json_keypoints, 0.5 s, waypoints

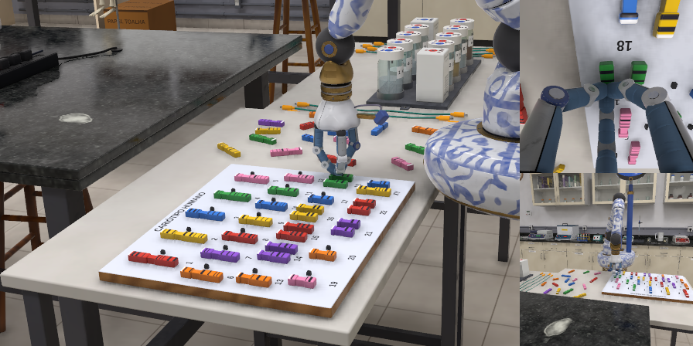R 391 99 893, 0 -1 -100, 50 86 0, 0, tips 0 -6 142, 5 4 143, -5 4 144. Base. Camera -128 1631 1506, 38 -85 -35, -92 -39 -5
{"arm": {"points": [390.2, 99.8, 1013.3, 385.5, 90.4, 893.3, 395.6, 107.7, 893.3], "thumb": [0.0, -5.8, 142.2], "index": [5.4, 4.0, 142.6], "middle": [-5.5, 3.6, 143.7]}, "base": [0.0, 0.0, 0.000]}

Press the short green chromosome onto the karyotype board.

{"arm": {"points": [391.0, 101.3, 1037.8, 378.0, 77.2, 917.9, 405.0, 123.9, 917.7], "thumb": [0.0, -27.1, 146.5], "index": [23.7, 13.5, 146.3], "middle": [-24.0, 13.3, 146.0]}}
